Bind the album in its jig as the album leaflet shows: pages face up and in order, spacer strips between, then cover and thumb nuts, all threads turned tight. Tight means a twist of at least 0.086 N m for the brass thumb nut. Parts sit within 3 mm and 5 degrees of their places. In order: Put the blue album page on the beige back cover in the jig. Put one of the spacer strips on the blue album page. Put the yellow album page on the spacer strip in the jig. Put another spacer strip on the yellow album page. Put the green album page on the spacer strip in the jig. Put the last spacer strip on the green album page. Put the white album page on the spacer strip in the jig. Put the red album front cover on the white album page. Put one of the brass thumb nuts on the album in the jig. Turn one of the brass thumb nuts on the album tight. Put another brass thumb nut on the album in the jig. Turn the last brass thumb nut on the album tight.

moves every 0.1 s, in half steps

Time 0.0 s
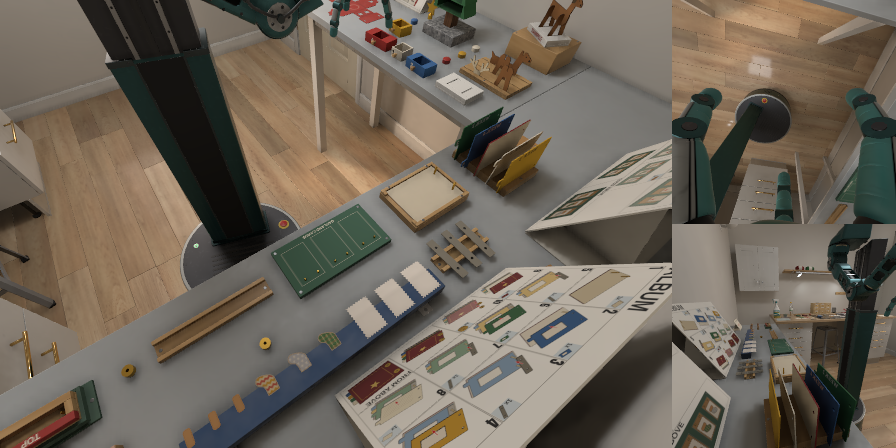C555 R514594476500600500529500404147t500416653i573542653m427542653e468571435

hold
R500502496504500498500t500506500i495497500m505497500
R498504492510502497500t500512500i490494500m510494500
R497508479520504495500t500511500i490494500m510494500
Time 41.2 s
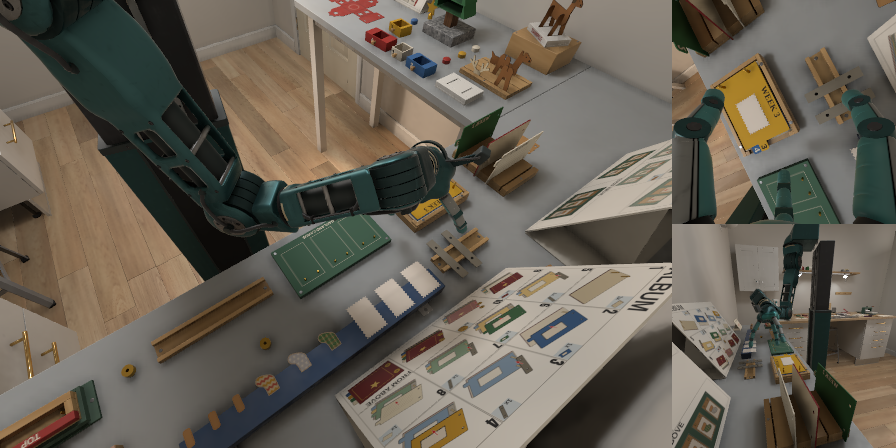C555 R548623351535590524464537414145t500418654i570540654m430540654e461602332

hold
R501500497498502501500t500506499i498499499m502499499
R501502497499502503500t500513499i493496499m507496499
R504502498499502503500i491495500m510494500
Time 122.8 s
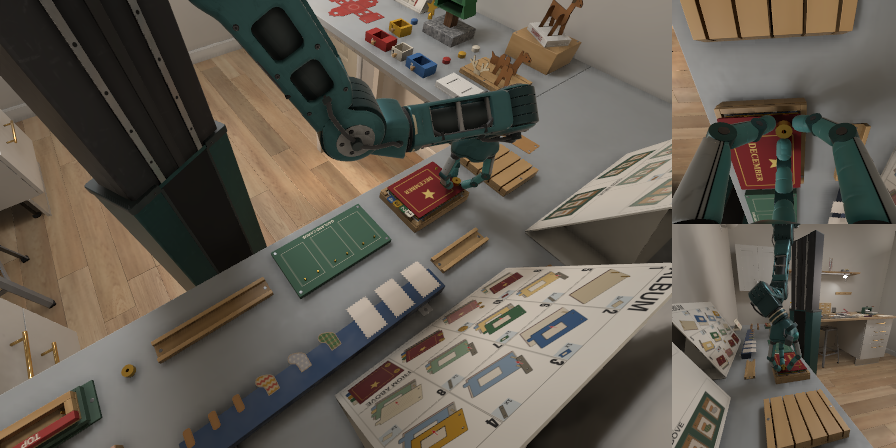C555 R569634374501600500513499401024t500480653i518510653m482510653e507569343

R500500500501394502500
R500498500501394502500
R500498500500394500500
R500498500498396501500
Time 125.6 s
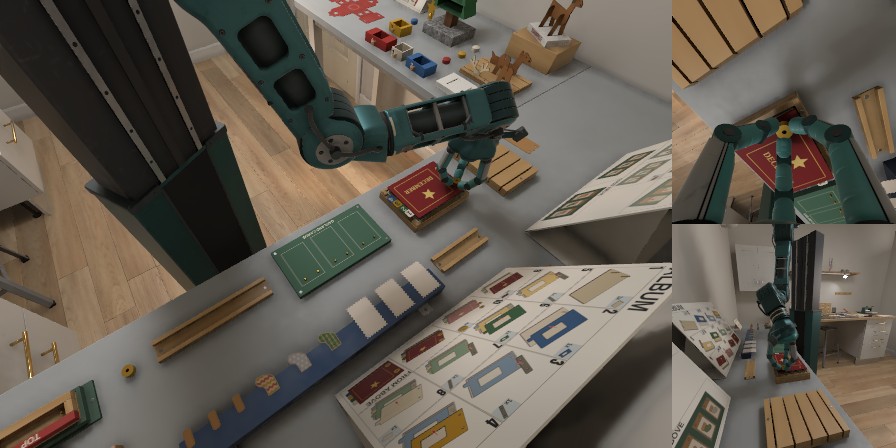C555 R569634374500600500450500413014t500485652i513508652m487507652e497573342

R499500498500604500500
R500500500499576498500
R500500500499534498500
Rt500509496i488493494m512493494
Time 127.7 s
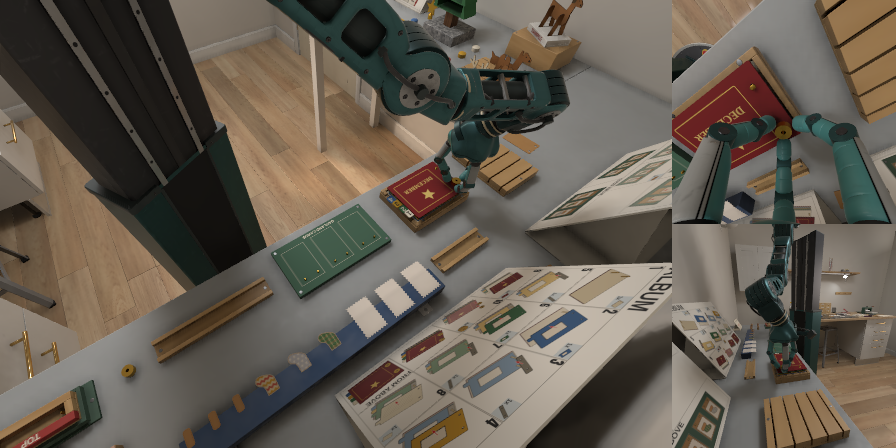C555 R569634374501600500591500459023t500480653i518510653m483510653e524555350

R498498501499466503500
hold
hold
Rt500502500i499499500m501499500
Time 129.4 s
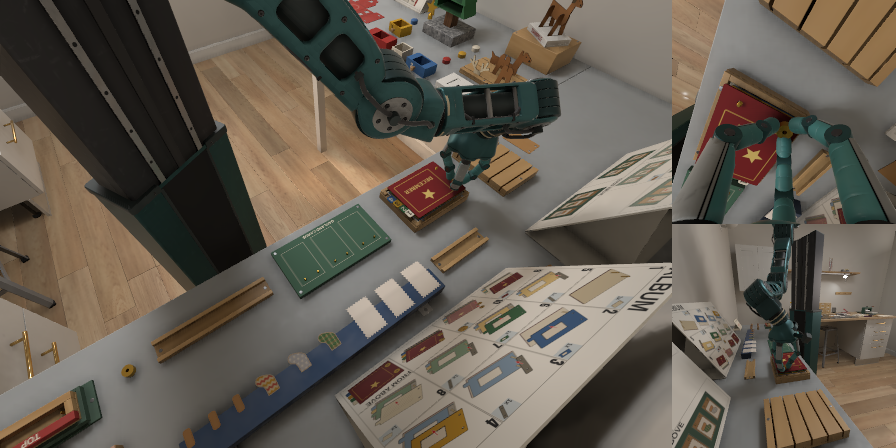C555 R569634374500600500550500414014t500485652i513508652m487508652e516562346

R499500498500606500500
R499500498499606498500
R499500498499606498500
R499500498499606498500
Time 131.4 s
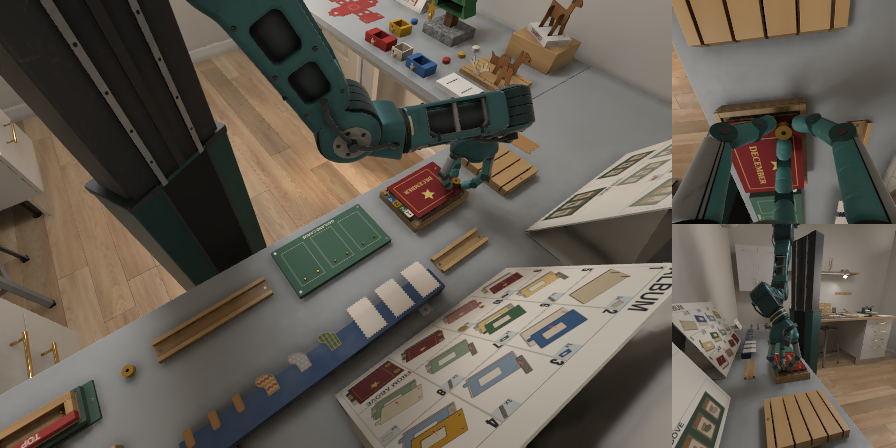C555 R569634374501600499497499400023t500480653i517510653m483510653e504570343

R500498500501396502500
R502498499501396502500
R503498501501396502500
R501498502498398501500
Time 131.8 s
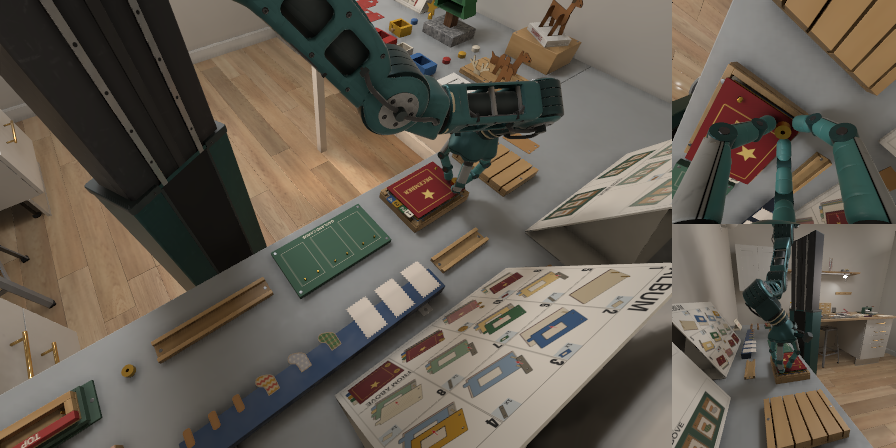C555 R569634374501600500573500432024t500480653i518510653m482510653e518561346

R498498501498404501500
R498498501501438502500
R500498500501476502500
hold
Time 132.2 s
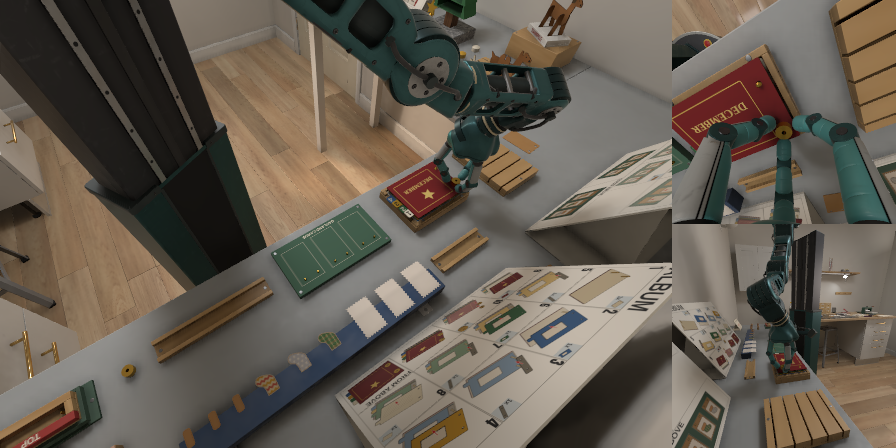C555 R569634374500600500593500463024t500480653i518510653m482510653e526553351

hold
R500500500
hold
Rt500506500i496497500m505497500
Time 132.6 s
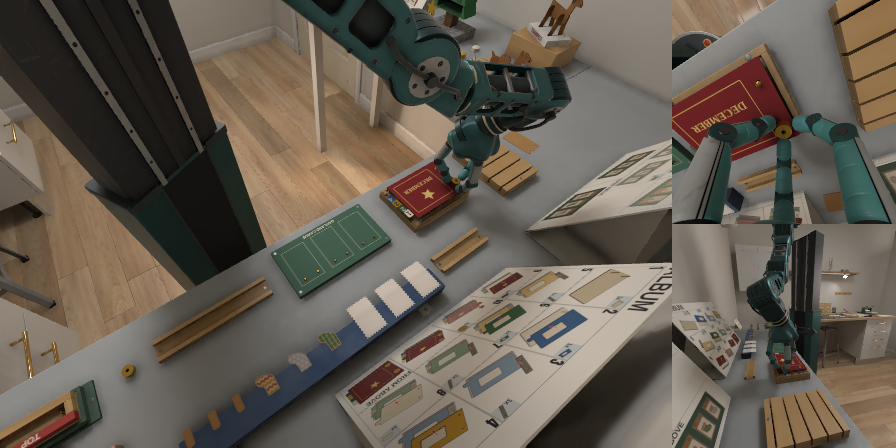C555 R569634374500600500593500463024t500480653i518510653m482510653e526553351

hold
Rt500506500i495497500m505497500
Rt500501499i495497500m501499499
Rt500504498i496498498m505497497
Rt500508496i492495495m510494495
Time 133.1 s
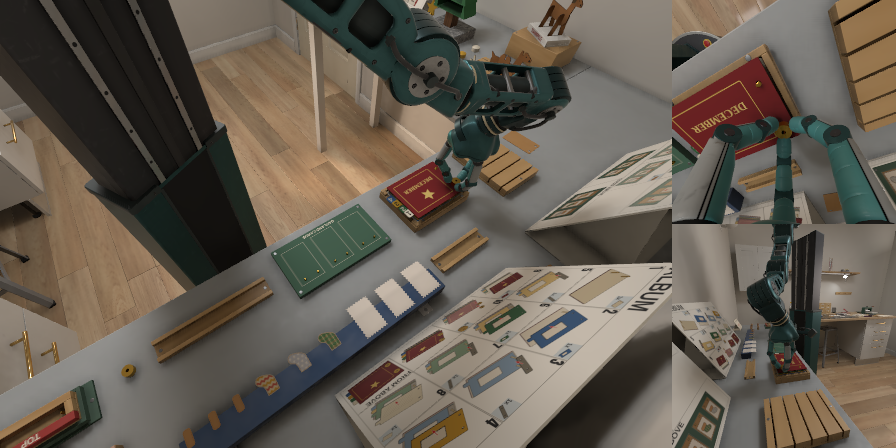C555 R569634374500600500593500462016t500484653i514508654m485509653e526553351

Rt500509496i491495494m511494495
Rm510494495
R500500500500522500500
R502500499499562498500i492495496
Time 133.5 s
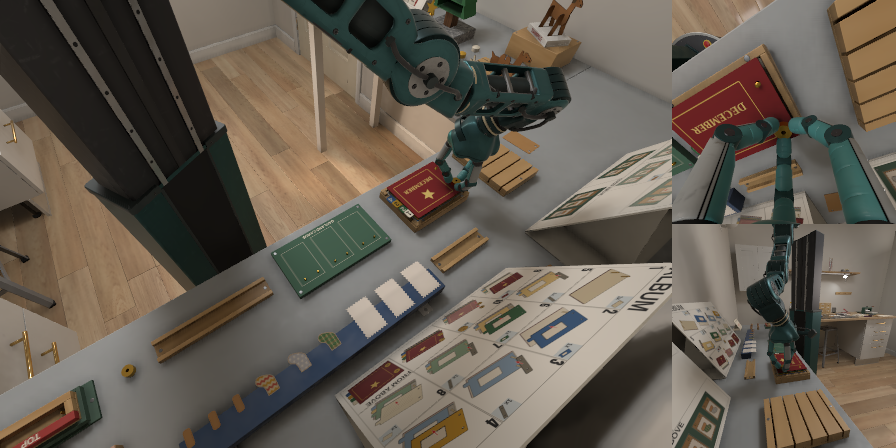C555 R569634374500600500591500458014t500485653i513508652m486508653e525553350

R500500500499592498500m509494495
R499500498502602499500
R499500498502604499500t500510495i490494494m511493494
R499500498502604499500t500511495i489493494m512492493
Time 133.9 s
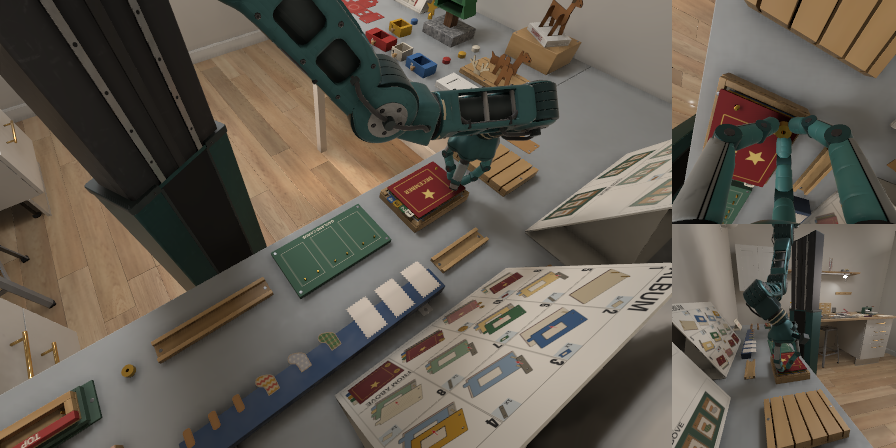C555 R569634374500600500542500409014t500485653i513508652m486508653e513564345

R498500501500602500500m512492493
R498500501499604498500i489493494m512492493
R498500501499604498500m512492493
R498500501499604498500
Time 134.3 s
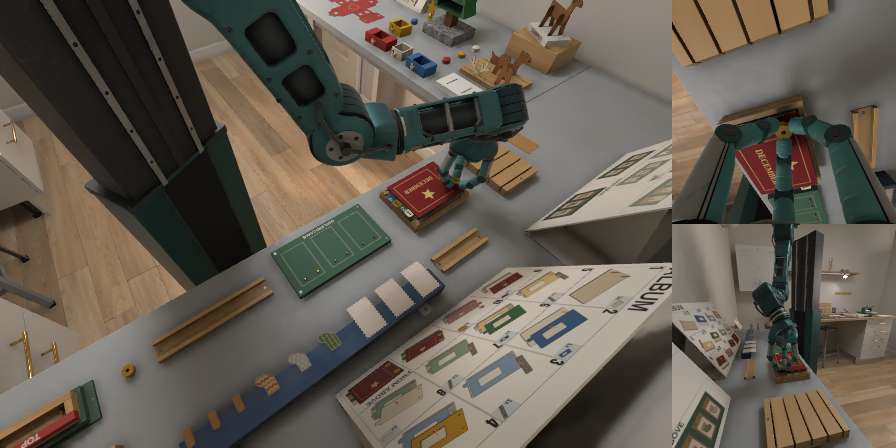C555 R569634374500600499479499402014t500485653i513508652m487508652e500572342

R500500500499604498500
R500500500499604498500
R500500500501580497500
R501498502501542497500
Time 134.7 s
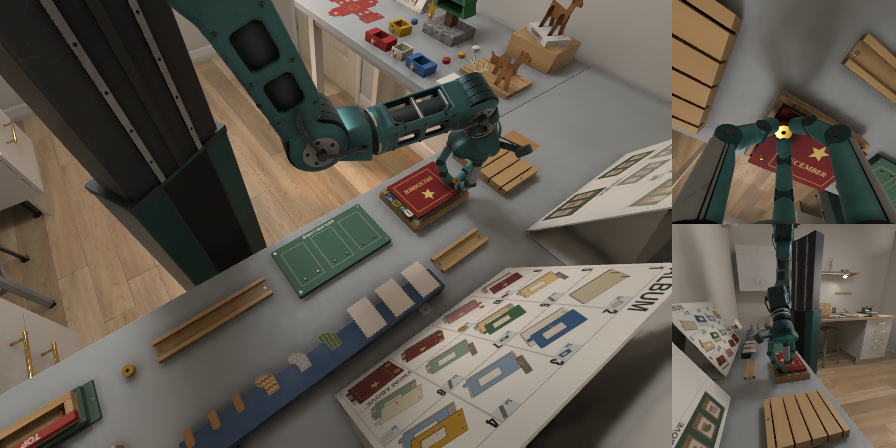C555 R569634374500600500416500446014t500485653i513508652m487508652e492575343

hold
hold
R500500500
Rt500506498i494496497m506496497
R500500500498498501500t500499500i499500500m501500500
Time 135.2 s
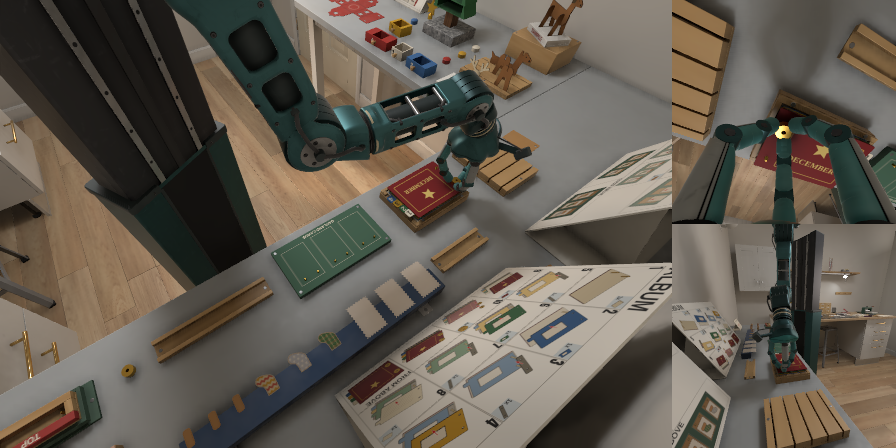C555 R569634374501600500413501450014t500484653i513508652m486508653e491575343

R500500500498476501500i501500500m499500500
R498502501498438501500t500499500i501501500m499501500
R500502500501410502500t500498499i502501499m498501499
R500500500503398501500t500498499i502501499m497501499
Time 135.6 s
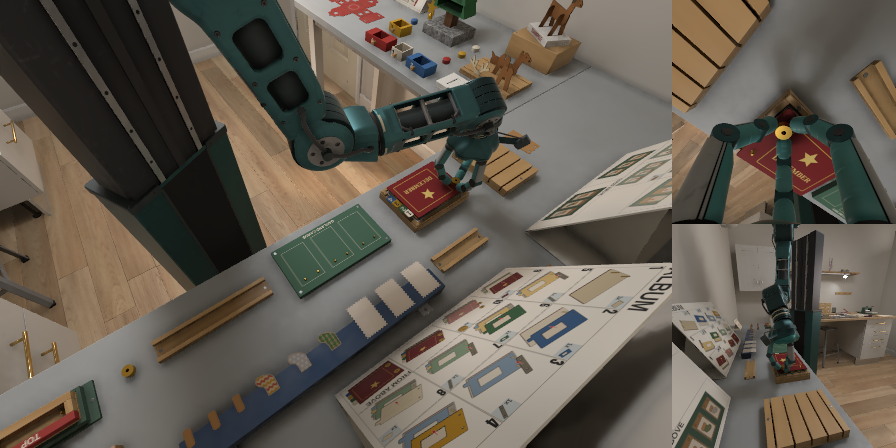C555 R569634374500600499444499417019t500482653i515509652m484509652e494574342

R502498499503396501500t500497500i502501500
R502498499500396500500m498501500
R502498499500396500500t500499500
R502500499501396502500i501501500
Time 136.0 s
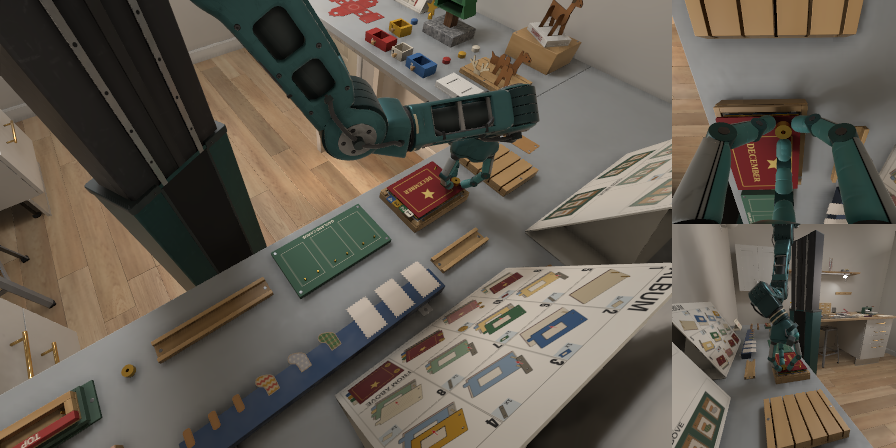C555 R569634374501600499507499400023t500480653i517510652m482510652e506569343

R502500499501396502500
R502498499501398502500
R500498500500398500500
R501498502500396500500
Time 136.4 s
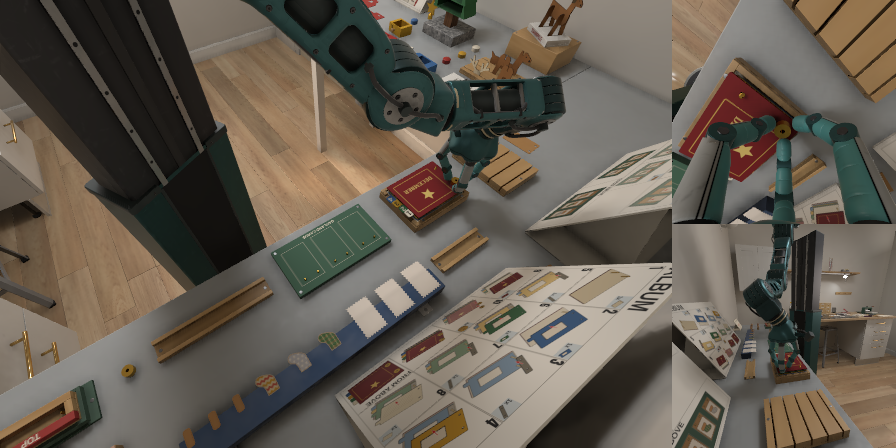C555 R569634374501600500579499438024t500480652i518510652m482510652e519560347

R498498501499418503500
R499498503499458503500
R500500500
hold
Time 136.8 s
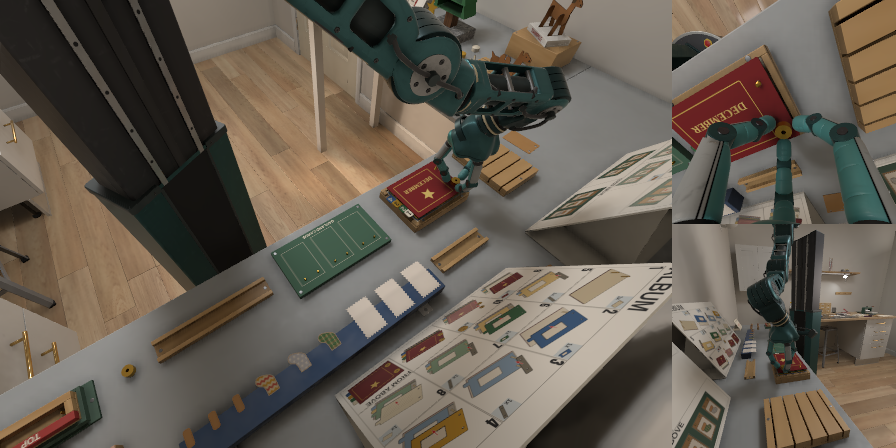C555 R569634375500600500593500462024t500480652i518510652m482510652e526552351

hold
hold
Rt500503500i498499500m502499500
Rt500505500i496498500m504498500
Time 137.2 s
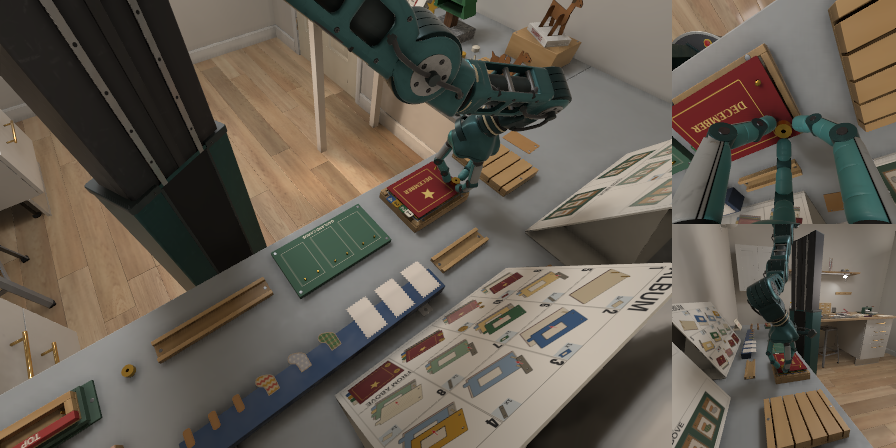C555 R569634374500600500593500462022t500481652i517510652m483510652e526552351

Rt500505500
Rt500501500i496498500m504498500
Rt500499500i496498500m504498500
Rt500504499i497498499m503498499
Rt500508497i493496496m507496496
Rt500512495i489493493m511494493
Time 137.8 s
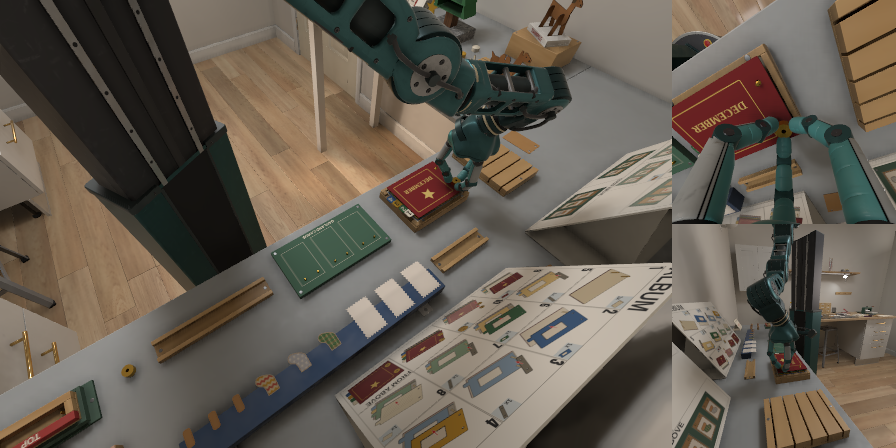C555 R569634374500600500592500462015t500484653i514508652m486508652e526552351

R500500500500506500500
R500500500499540498500
R500500500501578497500i489493494
R500500500502600499500
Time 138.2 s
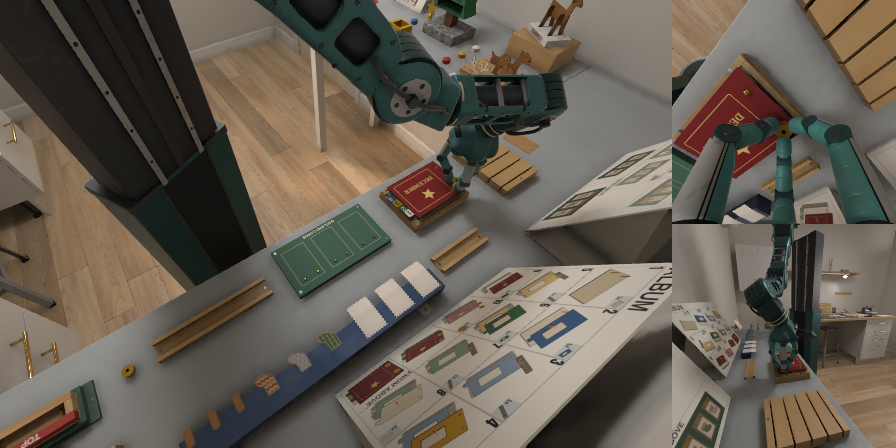C555 R569634374500600499573499431014t500485653i513508652m487508652e521558348

R500500500502604499500
R500500500500604500500
R500500500500602500500
R500500500499604498500
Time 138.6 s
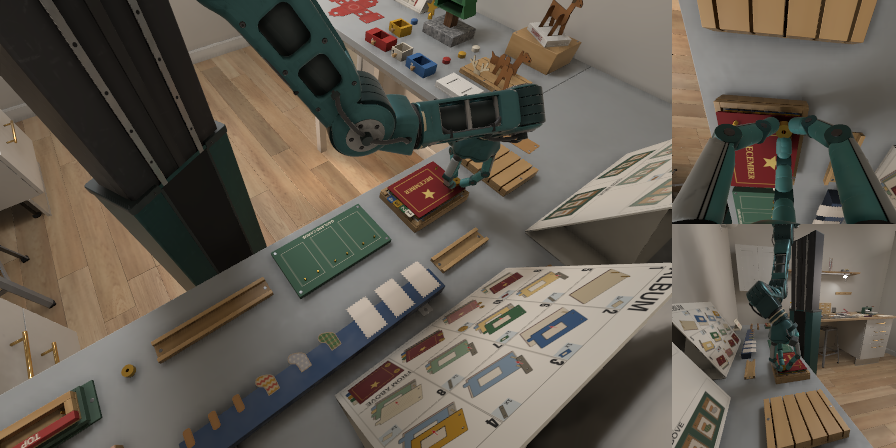C555 R569634374499600500507500400014t500485653i513508652m487508652e508568343

R500500500499604498500
R500500500499604498500
R500500500499604498500
R500500500499604498500
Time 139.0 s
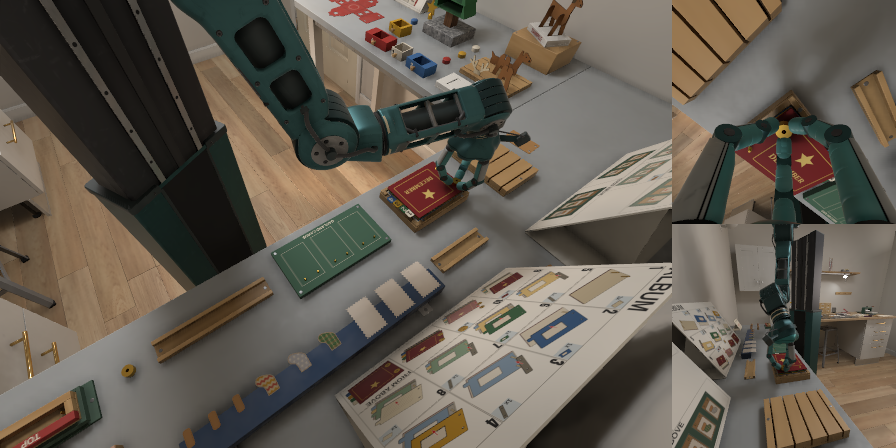C555 R569634374500600499437499422014t500485653i513508652m487508652e496574342

R500500500501596497500
R500500500501562497500
hold
R500500500500504500500
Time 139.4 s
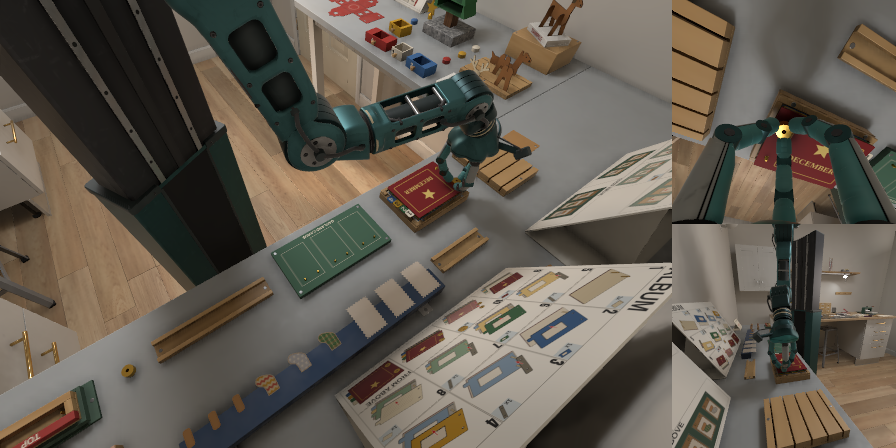C555 R569634374501600500413501450014t500485652i513508652m487508652e491575343

hold
hold
Rt500507496i492494495m508495496
R500500500500492500500t500502499i497498499m503498499
R499500498499458503500t500499500i501500500m499500500
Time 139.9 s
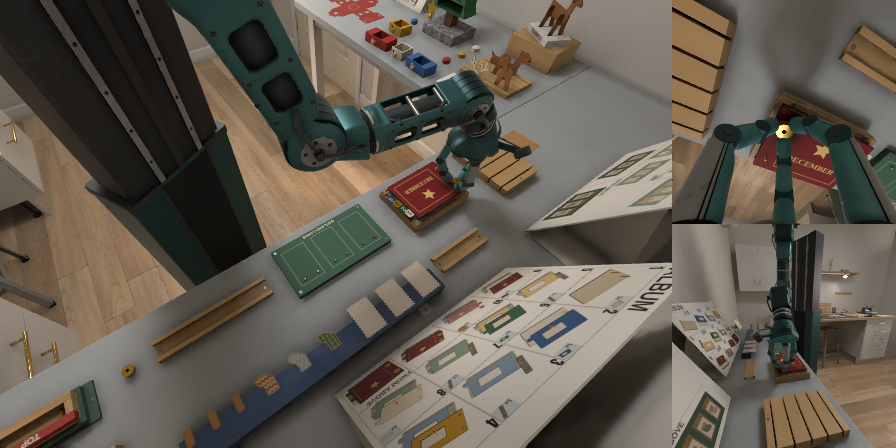C555 R569634374501600500414501448015t500484652i514508652m486508652e491575343

R499500498499422503500t500499500m499501500
R500502500500402500500t500499500i502501500m498501500
R500502500502396499500t500498500i502501500m498501500
R500500500503396501500t500498500i502501500m498501500
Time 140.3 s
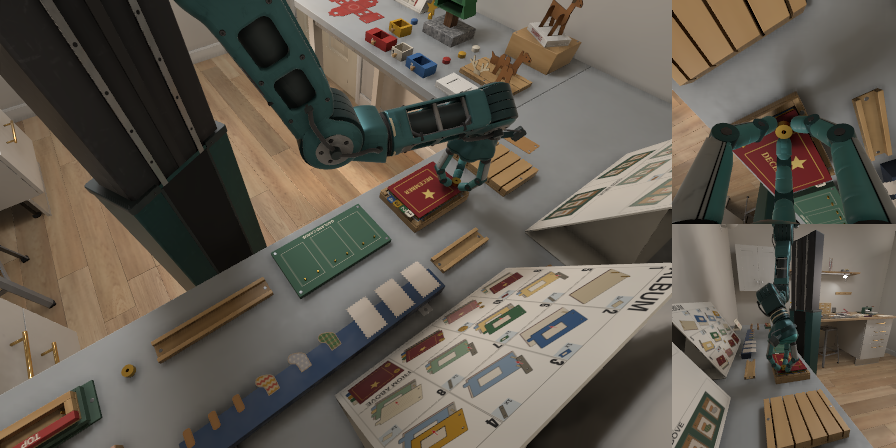C555 R569635374500600500470500405020t500481653i516509653m484509652e498573342

R502498499501396502500t500498500
R503498501500396500500
R503500501500396500500m499501500
R502500499501396502500i501500500
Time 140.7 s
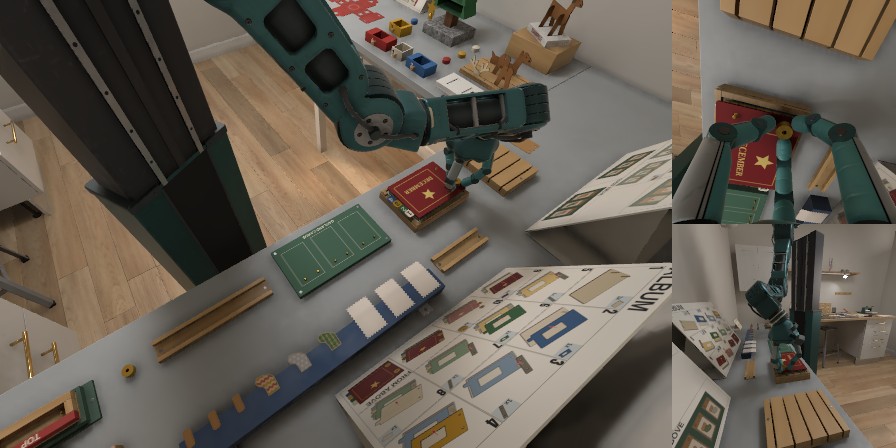C555 R569635374501600500543499410023t500480653i517510653m483510652e511566344

R502498499501396502500
R500498500500396500500
R499498503498404501500
R498498501499438503500
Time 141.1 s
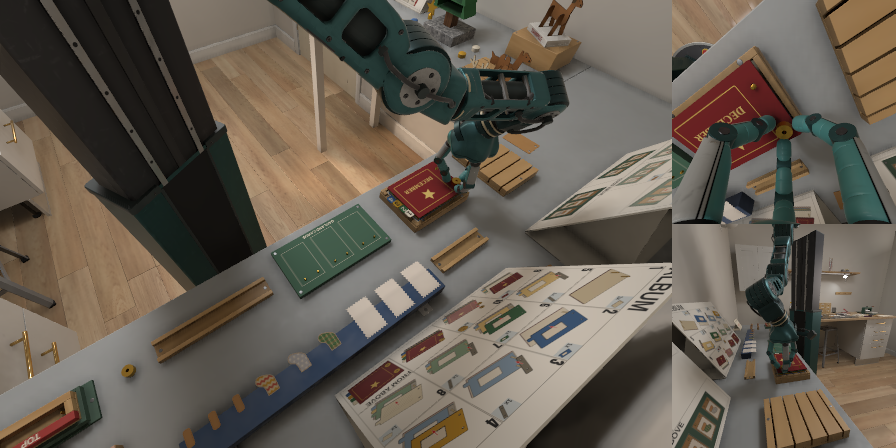C555 R569635374501600500588499453023t500480653i517510653m483510652e524555350

hold
R499500498500496500500
hold
hold
